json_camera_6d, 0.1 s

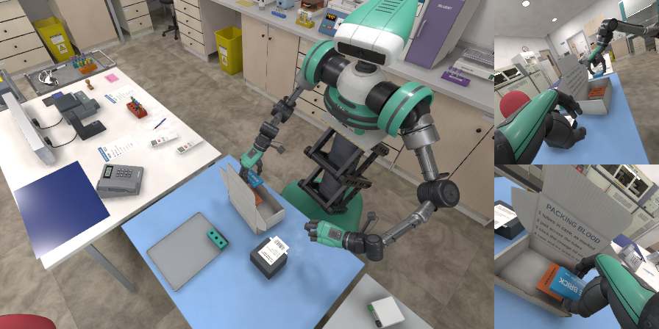R 22 54 1192, 6 72 69, -83 42 -36, 47, tips 14 14 125, 24 76 125, 6 77 125, -10 43 56, -22 42 51. L 247 239 1005, -27 27 92, 86 50 11, 24, tips 15 -28 124, 24 -66 125, 6 -67 125, -10 -40 66, -21 -39 60. Base. Camera 1070, -2 -66 -75
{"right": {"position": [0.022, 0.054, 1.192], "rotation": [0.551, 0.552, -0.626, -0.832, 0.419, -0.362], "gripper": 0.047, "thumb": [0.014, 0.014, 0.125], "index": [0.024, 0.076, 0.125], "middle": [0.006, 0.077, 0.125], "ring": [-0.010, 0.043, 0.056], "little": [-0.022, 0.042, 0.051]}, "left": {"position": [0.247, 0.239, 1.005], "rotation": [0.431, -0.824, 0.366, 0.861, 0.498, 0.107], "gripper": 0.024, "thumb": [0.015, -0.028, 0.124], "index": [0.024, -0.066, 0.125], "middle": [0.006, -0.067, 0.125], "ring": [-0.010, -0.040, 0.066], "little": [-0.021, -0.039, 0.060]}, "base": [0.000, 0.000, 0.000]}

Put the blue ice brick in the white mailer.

{"right": {"position": [0.040, 0.096, 1.157], "rotation": [0.559, 0.580, -0.592, -0.829, 0.415, -0.375], "gripper": 0.032, "thumb": [0.016, 0.029, 0.123], "index": [0.024, 0.069, 0.125], "middle": [0.006, 0.070, 0.123], "ring": [-0.011, 0.042, 0.056], "little": [-0.021, 0.042, 0.051]}, "left": {"position": [0.236, 0.236, 1.018], "rotation": [0.607, -0.697, 0.383, 0.763, 0.645, -0.035], "gripper": 0.024, "thumb": [0.015, -0.027, 0.124], "index": [0.023, -0.066, 0.125], "middle": [0.006, -0.066, 0.125], "ring": [-0.010, -0.040, 0.066], "little": [-0.021, -0.039, 0.060]}, "base": [0.000, 0.000, 0.000]}
